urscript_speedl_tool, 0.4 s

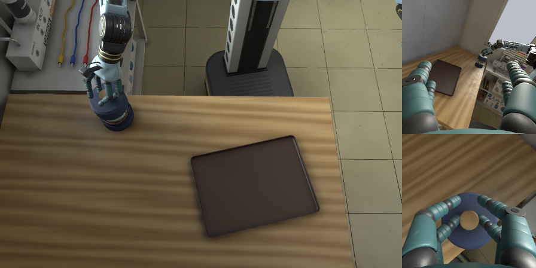R -290 855 436, -35 83 -44, -79 0 62, 24, tips 19 -20 131, 19 20 131, -19 21 131, -19 -21 131. L 537 681 425, -96 7 -27, -28 -34 90, 112, tips 19 66 131, 19 -66 131, -19 -66 131, -19 66 131. Base. Camera 1030, 0 94 35, 100 -1 0

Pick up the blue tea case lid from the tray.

speedl(in_tool([-0.025, -0.001, 0.038, 0.00, 0.05, 0.00]), a=5) # right
rq_move(199) # right
set_thumb([0.000, 0.000, 0.000]) # right
set_index([0.000, 0.000, 0.000]) # right
set_middle([0.000, -0.003, 0.002]) # right
set_ring([0.000, 0.000, 0.000]) # right
speedl(in_tool([0.000, 0.000, 0.000, 0.00, 0.00, 0.00]), a=5) # left
rq_move(0) # left
set_thumb([0.000, 0.000, 0.000]) # left
set_index([0.000, 0.000, 0.000]) # left
set_middle([0.000, 0.000, 0.000]) # left
set_ring([0.000, 0.000, 0.000]) # left
set_base([0.000, 0.000, 0.000])
